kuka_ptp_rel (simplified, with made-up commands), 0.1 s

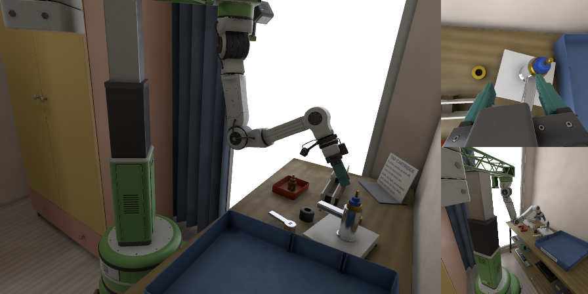R joints 81 10 -43 113 -1 -87 -7, 661 -409 198, 37 -43 -82, -52 -83 20, 72. Torso joints 598. Base. Camera 129 -1162 582, 14 93 -34, 99 -13 5

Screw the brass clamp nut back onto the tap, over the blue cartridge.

PTP_REL {A1 -0.63, A2 2.37, A3 -2.08, A4 -2.26, A5 2.47, A6 -2.67, A7 -4.98}
